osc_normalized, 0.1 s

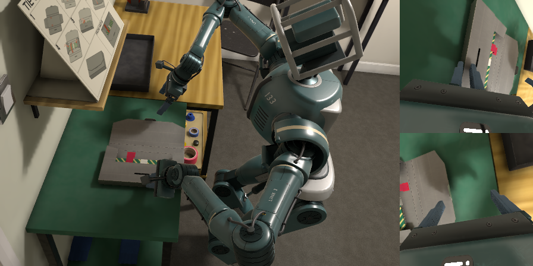R 470 -135 81, 45 2 -89, 11 -99 3, 107. L 442 209 35, 53 -37 -76, 7 -88 48, 16. Base. Camera 311 911 989, 0 -71 -71, -99 -10 10

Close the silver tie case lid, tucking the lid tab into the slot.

[-0.012, -0.042, -0.047, -0.003, -0.007, -0.002, -1.00, 0.000, 0.000, 0.000, 0.000, 0.000, 0.000, 0.72, 0.000, 0.000, 0.000]
